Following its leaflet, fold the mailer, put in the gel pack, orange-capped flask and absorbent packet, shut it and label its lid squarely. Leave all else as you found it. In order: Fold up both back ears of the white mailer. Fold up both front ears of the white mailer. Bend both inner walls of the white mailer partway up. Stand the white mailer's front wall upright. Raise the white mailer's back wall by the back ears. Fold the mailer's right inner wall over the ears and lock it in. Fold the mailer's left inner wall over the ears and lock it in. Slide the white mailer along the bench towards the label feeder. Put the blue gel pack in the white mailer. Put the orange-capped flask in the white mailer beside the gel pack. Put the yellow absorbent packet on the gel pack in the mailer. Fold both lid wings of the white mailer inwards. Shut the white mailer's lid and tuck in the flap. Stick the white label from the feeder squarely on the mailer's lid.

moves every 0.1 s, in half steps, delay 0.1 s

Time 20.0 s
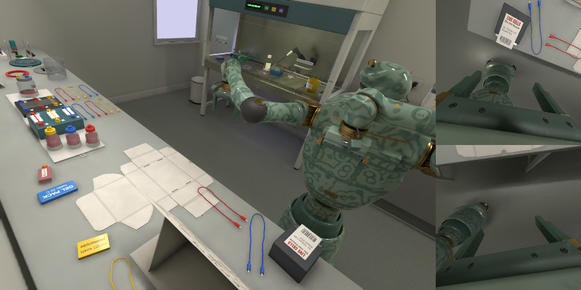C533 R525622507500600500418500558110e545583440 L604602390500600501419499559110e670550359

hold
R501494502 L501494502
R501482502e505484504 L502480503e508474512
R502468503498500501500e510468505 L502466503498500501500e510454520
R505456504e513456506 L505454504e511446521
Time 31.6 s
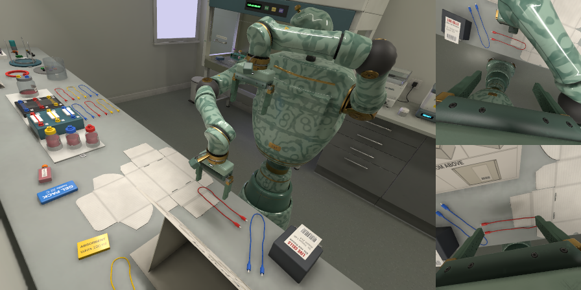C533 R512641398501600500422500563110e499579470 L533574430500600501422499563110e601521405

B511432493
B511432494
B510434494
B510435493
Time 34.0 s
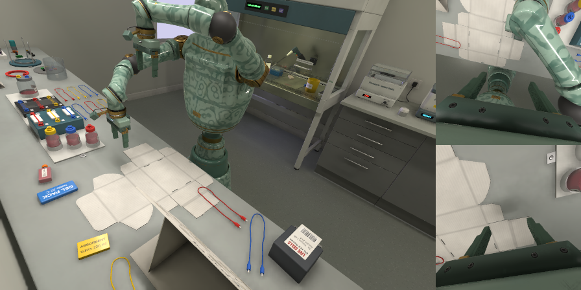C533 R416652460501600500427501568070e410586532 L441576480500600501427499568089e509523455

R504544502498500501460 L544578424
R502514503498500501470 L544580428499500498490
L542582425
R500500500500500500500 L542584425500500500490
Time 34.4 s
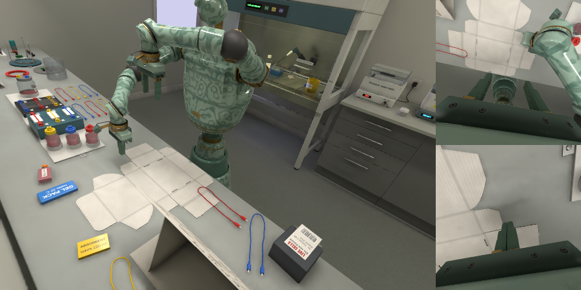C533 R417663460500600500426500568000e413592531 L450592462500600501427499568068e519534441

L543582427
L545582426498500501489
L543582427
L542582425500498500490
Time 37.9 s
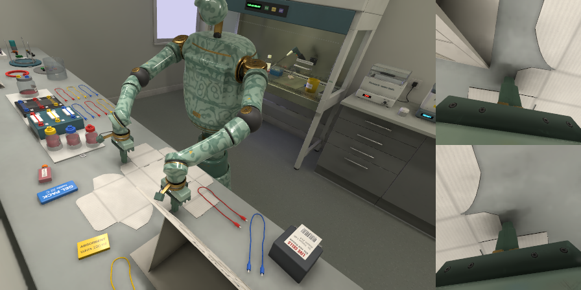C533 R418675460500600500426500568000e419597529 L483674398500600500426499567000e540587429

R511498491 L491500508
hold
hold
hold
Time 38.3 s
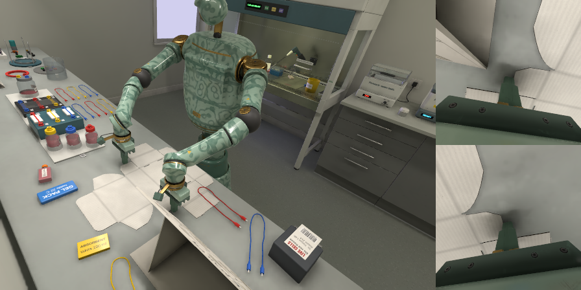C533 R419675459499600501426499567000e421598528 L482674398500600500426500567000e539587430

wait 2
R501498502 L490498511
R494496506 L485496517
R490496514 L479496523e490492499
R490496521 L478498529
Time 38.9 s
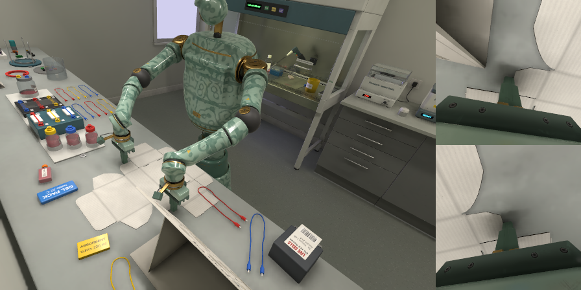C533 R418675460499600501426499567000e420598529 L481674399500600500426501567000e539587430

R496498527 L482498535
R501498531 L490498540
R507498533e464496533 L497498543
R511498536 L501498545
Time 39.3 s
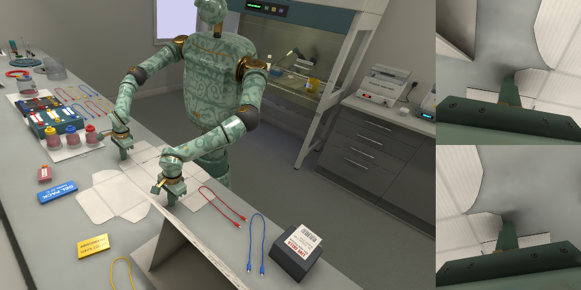C533 R416675466499600501426499567000e413598535 L479674405500600499426501567000e539586429

R507496536 L494498547
R498498537 L486498545
R485498539 L471496547
R471498540 L458496549
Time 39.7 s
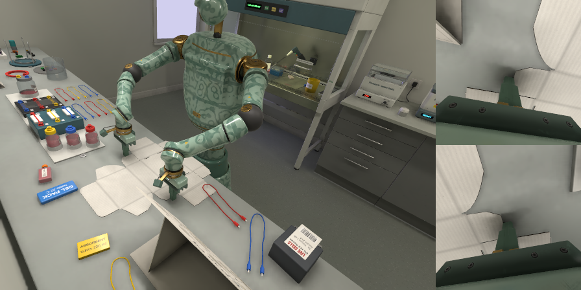C533 R415675474499600500426499567000e406598542 L479674414500600499426501567000e540585429

R462498541 L451498549
R460498541 L449498550
R460498538 L448498548
R463498536 L450498544501500502500
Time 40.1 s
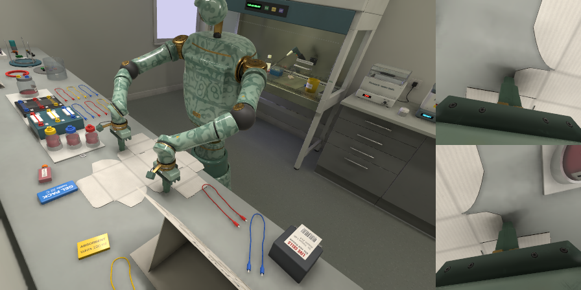C533 R407675483499600500426499567000e399597552 L470674423500600500426501567000e533585430

R472498530 L458498539
R479496523 L469498532e472496509
R490496511 L481498522
hold
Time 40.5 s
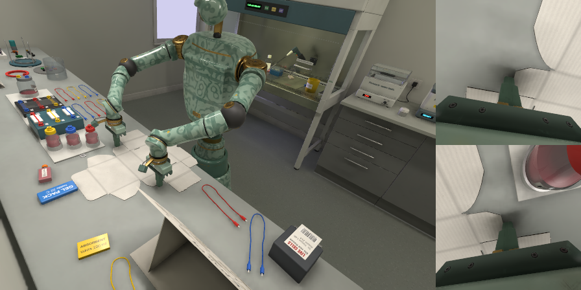C533 R399675490499600500426499567000e395596559 L462674430501600499426501567000e526586433

hold
hold
hold
R507490496 L494490506
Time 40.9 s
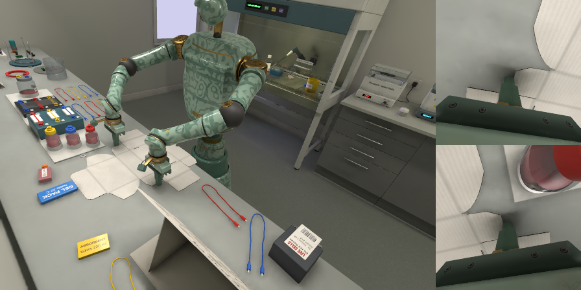C533 R398675491499600500426499567000e395596559 L461674430501600499426501567000e525585433

R507482493 L495480508
R509474492 L494472509
R513468491 L490470511
R515468490 L487468513
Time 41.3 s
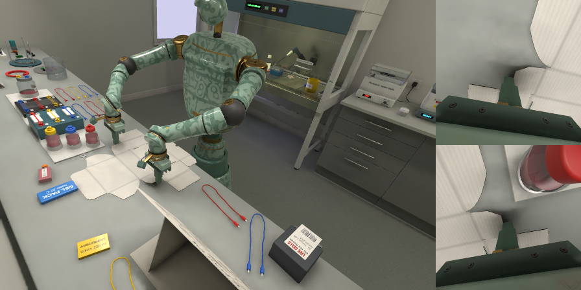C533 R398671490499600501426499567000e395595559 L461670431501600499426501567000e525583432

R516470487 L485470514
R514482489 L490482511
hold
hold
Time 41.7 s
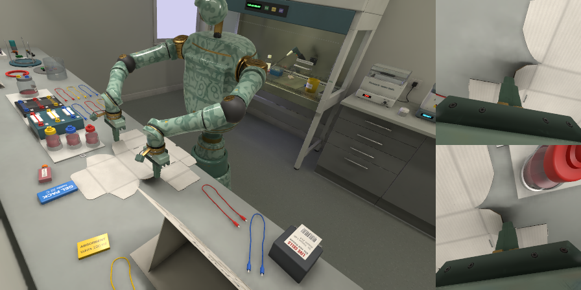C533 R400666488499600501426499567000e394592558 L459665432500600499426501567000e525580432

R506500498
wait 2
R493518507 L510520493
R482536516 L520538483
R485540514 L516542487
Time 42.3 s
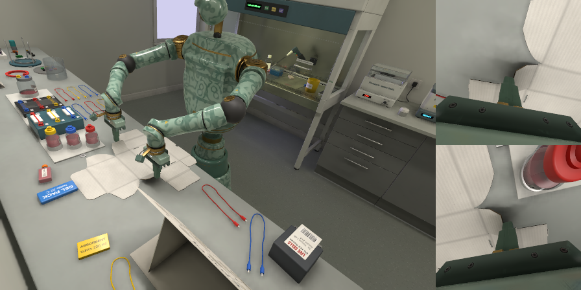C533 R399667489499600500426499567000e394593559 L460666432500600500426500567000e525581432

R494530506 L505530497
R504516500 L496516505
R507500493499500498500 L493500507501500502500
R511482491492500491500 L494482509508500509500
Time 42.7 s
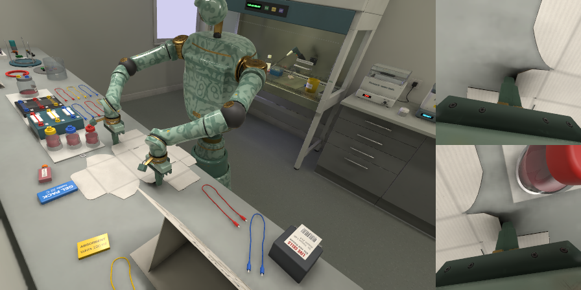C533 R398674490500600500426500567000e395596560 L461673430500600500426500567000e526585433

R512466490485500484500 L490466511516500518500
R517464489480500480500 L485464514519500521500
R519468485479500478500 L485468517520500523500
R523472480479500475500 L478472521522500524500
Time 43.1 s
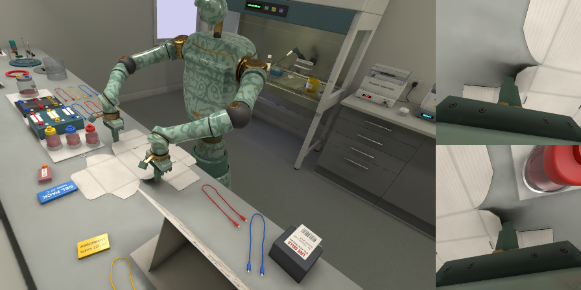C533 R400669488510599490427514566000e393595564 L459668432489599510427486567000e531584431

R529472474480500477500 L471472526521500522500
R536476467486500485500 L464476533513500516500
R543486463 L460486538
R546498461 L456498543
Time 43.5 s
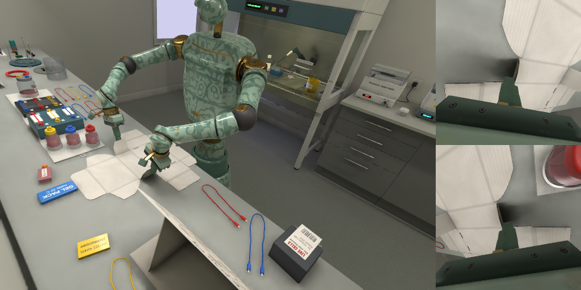C533 R406663483525594477430534563000e393597567 L453662438475594523431466563000e535586430

R544512462e518504458 L455512541e452504514
R541528464 L460526538
R534536468 L467534531
R525536479 L478536521
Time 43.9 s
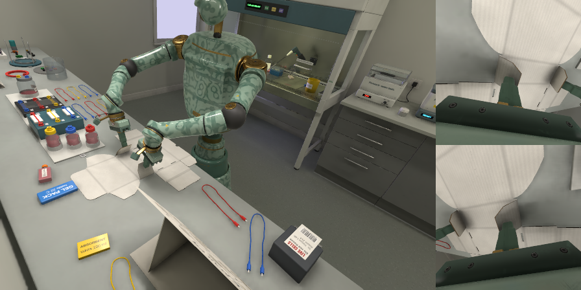C533 R416665474525594477430534563000e397598558 L443664446474594523431466563000e525587433

R514528489 L485530514
R506520494 L493520507
R503512498 L498512504
hold
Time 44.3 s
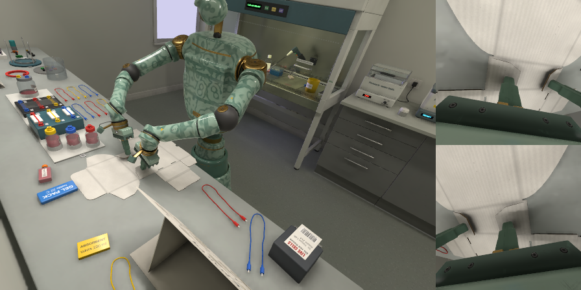C533 R419672471525594477430534563000e401602554 L440671450474594523431466563000e521592436

hold
hold
R494480509 L510480493
R485458517 L519458485
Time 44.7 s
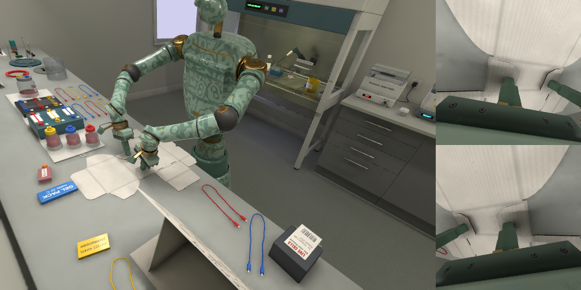C533 R419672471525594477430534563000e401602554 L440672450474594523431465563000e521592437

R473444525 L527444475
R466442532501500502500 L535442470499500498500
R452446550511500510500 L554446455491500489500
R441454571520500520500 L576456448481500479500
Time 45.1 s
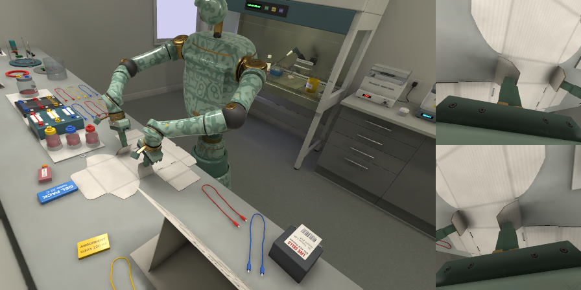C533 R414662476524594477430534563000e395596560 L445661445474594522431466564000e528586432

R462468592525500527500 L595468470477500472500e536440482
R491480604525500527500 L603478500477500472500
R517494603521500522500 L601492527480500477500
R538506599517500515500 L595506548484500482500
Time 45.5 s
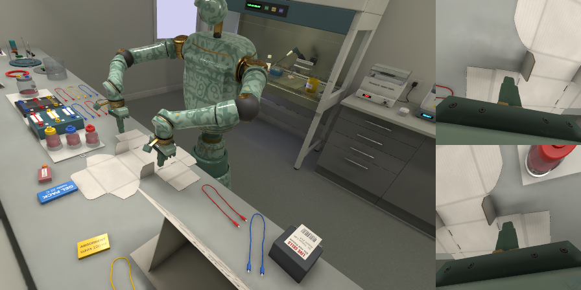C533 R406655494507599492426511567000e389587569 L464654439491599507427489567000e537574428

R555518588510500508500 L583518563
R564526580 L573526572
R570530579503500501500 L572530578501500497500
R568530575 L568528575
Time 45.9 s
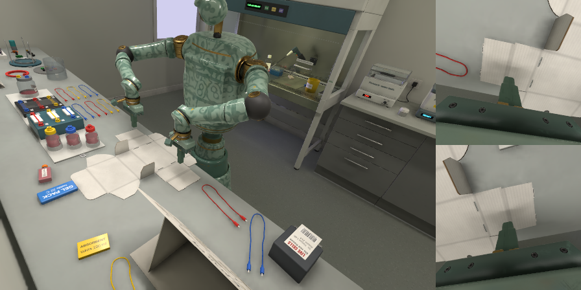C533 R417658514500600499426500567000e387586579 L483657451499600500426499567000e545573427

R557524563 L557522563
R543518548 L543518548
R525510527 L525510527
R508504509 L508502509
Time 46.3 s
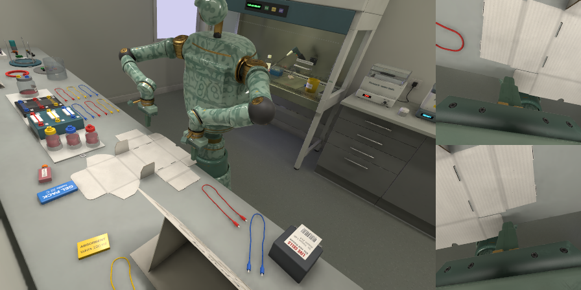C533 R429663527499600500426500567000e388590585 L495662465500600500426500567000e549577427

L501500502
hold
hold
hold
hold
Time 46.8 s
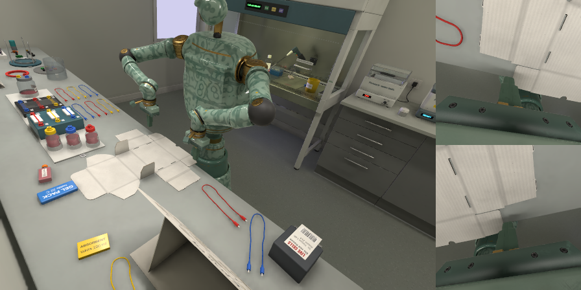C533 R430664528500600500426500567000e388591585 L496663466500600500426500567000e549577427

L500500500
L502500499
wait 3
R503522501 L501522502
R503544501 L502544503
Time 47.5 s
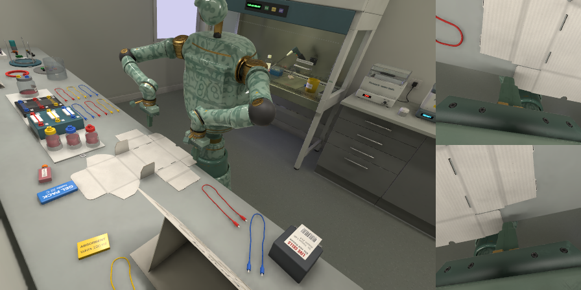C533 R430664528500600500426500567000e388591585 L497663466500600500426500567000e549577427

R503544501 L504544502
R503532501 L504534502
R503524501 L501524502
R503520498 L499520503
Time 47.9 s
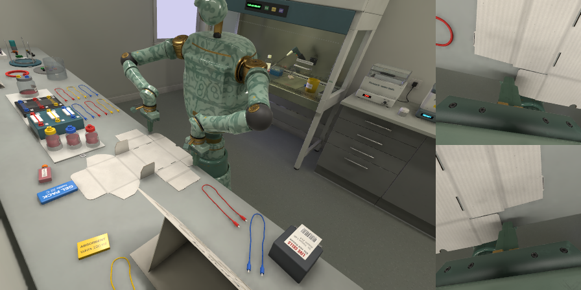C533 R431672528500600500426500567000e390596584 L497672466500600500426500567000e548583428

R506510494 L493510507
R511502491 L490502511
R509498492 L493498507
hold
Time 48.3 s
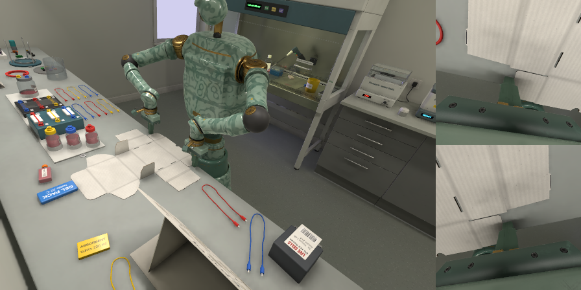C533 R432675527500600500426499567000e391598583 L496674467500600500426500567000e546585428

hold
hold
hold
R507490496 L496490505
R508480495 L494480506
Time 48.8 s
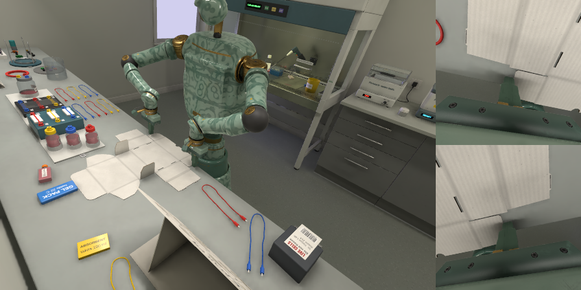C533 R432675527499600501426499567000e391598582 L496674467501600500426501567000e546585428

R510472493 L494472509
R511468491 L490468511
R514468489 L487468513
R516470487 L484470513
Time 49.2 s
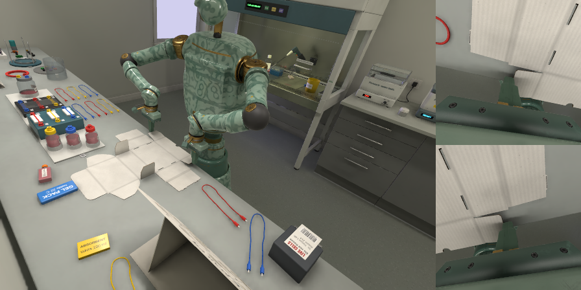C533 R433670527499600501426498567000e390595581 L495669468501600499426501567000e545582428

R512482490 L489482509
hold
L495500503
hold
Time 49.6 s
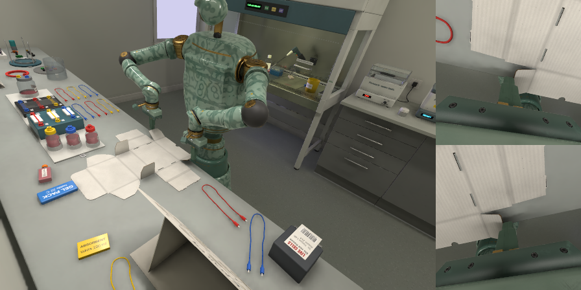C533 R434666525499600501426499567000e389593579 L494665469501600500426501567000e544580427

hold
R493520507 L507518493
R483538518 L518538484
R487540513 L516540487
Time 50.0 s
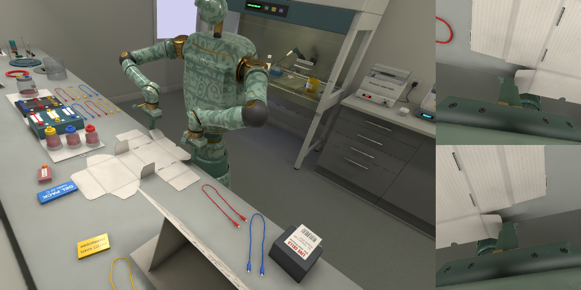C533 R433667526499600501426499567000e389594580 L495667469500600500426500567000e545581427

R496530505 L507530496
R503516498 L498516504
R508502495497500499500 L493500507501500502500
R509482492490500492500 L491482508508500509500
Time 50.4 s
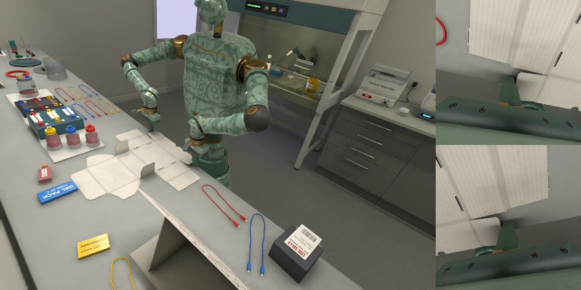C533 R432674527500600500426500567000e390597583 L496674467500600500426500567000e547585428

R512466490484500482500 L489468512515500519500e542480494
R516464487481500479500 L485464514520500523500e550482496
R519468485481500479500 L484468515520500520500
R523472480479500475500 L480472520521500522500
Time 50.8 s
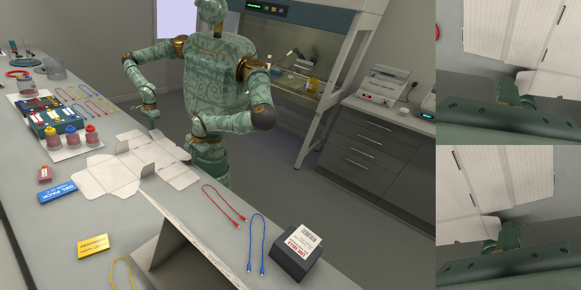C533 R434669525510599490427514567000e389595589 L494668469489599510427485567000e554582428

R530472476478500476500 L472472527521500525500
R537478469486500485500 L465478534513500516500
R542486461e501506454 L457486537
R544500457 L454498539
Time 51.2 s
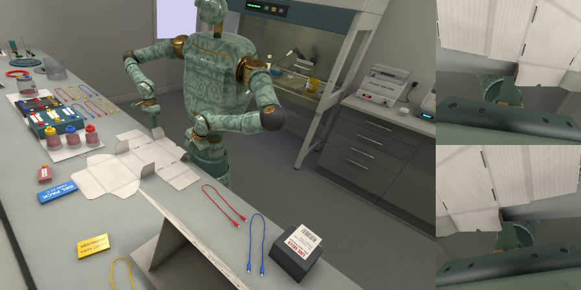C533 R441663520525594477430534563000e390595593 L488662475475594523431466564000e559582428

R543512460 L454512539
R540526467 L460526538
R535536470 L466534532
R525536479 L476534522
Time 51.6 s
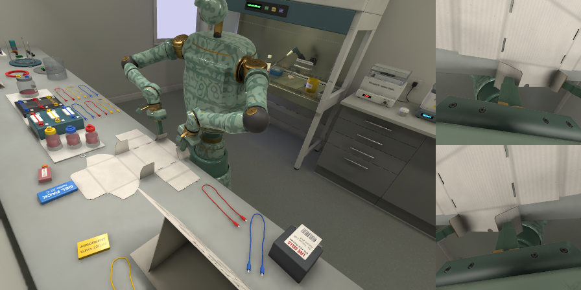C533 R450665511525594477431534563000e392600580 L478665484475594523431466564000e545587429

R516528487 L487530513
R508520495 L495520508
R503512498 L498512504
R500506500
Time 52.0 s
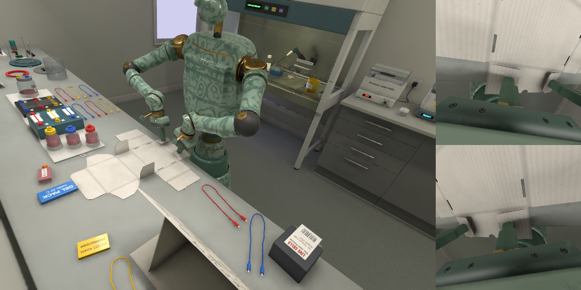C533 R454672508525594477431534564000e395605576 L475671487475594523431466563000e540592431

L500502500
R500502500
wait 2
R493480507 L509480492
R482458516 L518458484
